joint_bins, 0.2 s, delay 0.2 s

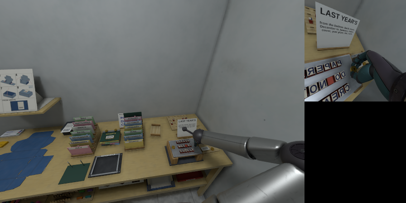R joints 75 48 63 118 75 -48 -81, 477 -218 107, 0 1 -100, 70 -71 0, 15, tips 15 33 124, 24 63 125, 6 63 124, -10 40 61, -21 40 55. Torso joints 659. Base. Camera 30 145 786, 84 -6 -54, -7 -100 0

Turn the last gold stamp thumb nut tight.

106 139 120 98 164 87 176 3 128 124 130 128 130 129 128 130 129 128 129 127 128 129 127 128 128 128 128
